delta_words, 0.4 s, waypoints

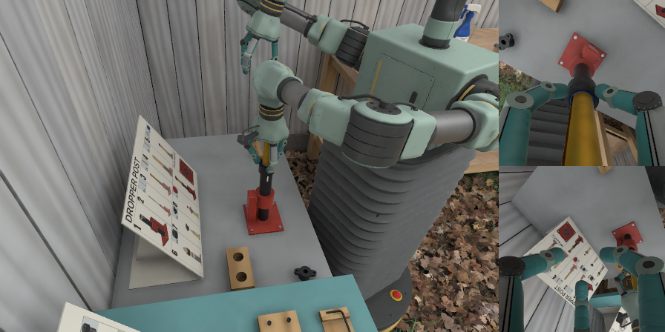R 15 389 875, -29 95 -8, 56 10 -82, 50, tips 0 -33 146, 29 16 146, -29 16 146. L 63 562 663, 0 100 0, -95 0 32, 38, tips 0 27 146, 24 -13 146, -24 -13 146. Base. Camera 799, 2 66 75, 100 -3 0

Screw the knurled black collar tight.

R right 0 close 1t500500500i500500500m500500500 L down 2 near 1 cw 61 close 15t500489496i485509493m517509493 B500500500
